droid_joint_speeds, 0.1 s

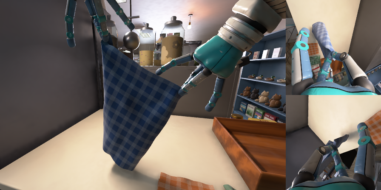R joints 137 33 -136 113 -5 -2 29, 461 -8 264, 36 52 -77, -93 21 -30, 0, tips 0 -4 124, 76 0 122, 0 3 127, -76 0 122. L joints 143 66 -119 116 -68 59 111, 444 196 398, 41 -5 -91, 64 72 25, 0, tips 0 -1 122, 75 0 122, 0 -8 126, -83 0 119. Torso joints 527. Base. Head 14 14. Camera 167 23 321, 94 24 -25, 25 -97 0

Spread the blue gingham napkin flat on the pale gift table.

[0.32, -0.23, -0.20, -0.01, 0.08, 0.13, 0.05, 1.00, 0.000, 0.000, 0.000, 0.000, 0.000, 0.000, 0.000, 0.000, 0.000, 0.000, 0.000, 0.000, -0.10, 0.02, 0.03, -0.01, -0.06, 0.02, -0.41, 1.00, 0.000, 0.000, 0.000, 0.000, 0.000, 0.000, 0.000, 0.000, 0.000, 0.000, 0.000, 0.000, 0.000, 0.000, 0.000, 0.00, 0.00, 0.00]
